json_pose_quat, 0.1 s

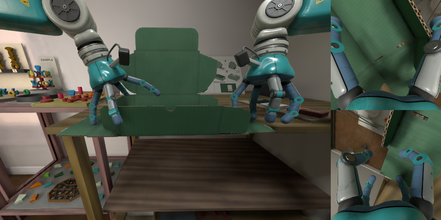R 406 -217 39, -26 9 -96, 89 -37 -28, 70, tips 0 -42 123, 42 0 123, 0 42 124, -42 0 123. L 450 99 38, 7 -38 -92, -99 -16 -1, 126, tips 0 91 111, 90 0 112, 0 -91 111, -91 0 111. Base. Head 0 17. Camera 170 0 125, 96 0 -30, 0 -100 0
{"right": {"position": [0.406, -0.217, 0.039], "rotation": [0.114, -0.823, -0.551, 0.083], "gripper": 0.070, "thumb": [0.000, -0.042, 0.123], "index": [0.042, 0.000, 0.123], "middle": [0.000, 0.042, 0.124], "ring": [-0.042, 0.000, 0.123]}, "left": {"position": [0.450, 0.099, 0.038], "rotation": [0.127, 0.747, -0.634, 0.154], "gripper": 0.126, "thumb": [0.000, 0.091, 0.111], "index": [0.090, 0.000, 0.112], "middle": [0.000, -0.091, 0.111], "ring": [-0.091, 0.000, 0.111]}, "base": [0.000, 0.000, 0.000], "head": [-0.001, 0.300]}

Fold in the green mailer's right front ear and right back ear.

{"right": {"position": [0.404, -0.202, 0.030], "rotation": [0.116, -0.824, -0.547, 0.087], "gripper": 0.072, "middle": [0.000, 0.043, 0.124], "ring": [-0.042, 0.000, 0.124]}, "left": {"position": [0.450, 0.099, 0.034], "rotation": [0.130, 0.745, -0.634, 0.160], "thumb": [0.000, 0.090, 0.111], "middle": [0.000, -0.092, 0.110], "ring": [-0.090, 0.000, 0.112]}}
